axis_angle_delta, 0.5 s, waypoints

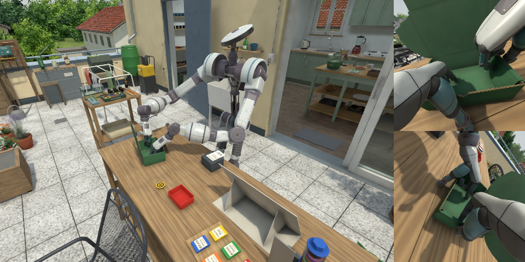R 698 -309 60, 9 -27 -96, 43 88 -21, 1, tips 22 49 152, 23 85 154, 9 55 83. L 698 -161 17, -7 -29 -96, -99 13 3, 85, tips 21 13 152, 22 -131 152, 9 -55 93. Base. Camera 1408 971 934, -62 -62 -49, -70 72 -2

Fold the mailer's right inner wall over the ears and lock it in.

right position: -0.4 -0.3 -0.2; rotation: 0.93 -0.34 0.16 15.4; gripper: 0.0; thumb: 0.3 2.5 -0.9; index: 0.3 -2.2 -0.6; middle: 0.0 0.1 -0.1
left position: -0.6 -0.1 -1.9; rotation: 0.24 0.95 -0.20 4.7; gripper: 7.0; thumb: 0.0 0.0 0.0; index: 0.1 0.9 0.2; middle: 0.0 0.0 0.0
base: 0.0 0.0 0.0
